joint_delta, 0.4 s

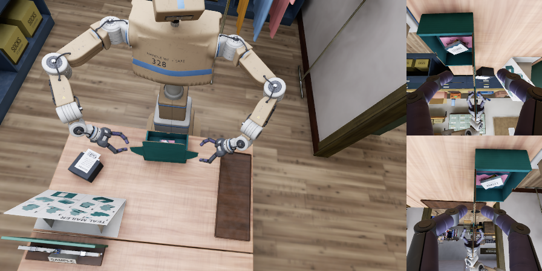R joints 89 41 -103 75 -47 39 -45, 466 -186 217, -2 71 -71, -100 -1 1, 19, tips 0 -18 146, 0 17 147. L joints 96 44 -116 81 -33 40 -35, 459 193 218, 0 -71 -71, 100 2 -2, 65, tips 0 42 146, 0 -40 146. Torso joints 640. Base. Camera 887 84 1303, -43 9 -90, -6 99 13

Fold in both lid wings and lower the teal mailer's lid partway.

R470480509501522471511501t500500499i500500500 L467478510497519471507472t500487500i500518500 B500500500
